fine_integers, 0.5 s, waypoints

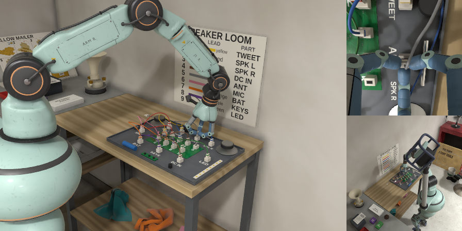R 520 -201 32, -2 28 -96, 87 -46 -15, 7, tips 0 -13 132, 11 8 133, -7 4 130. Base. Camera -412 -900 603, 69 61 -39, 67 -74 2
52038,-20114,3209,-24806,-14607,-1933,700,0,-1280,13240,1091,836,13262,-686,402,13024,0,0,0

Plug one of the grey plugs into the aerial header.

52130,-20096,3316,-24979,-14454,-1919,0,0,-905,13037,591,337,12865,-578,307,12939,-3,-11,0
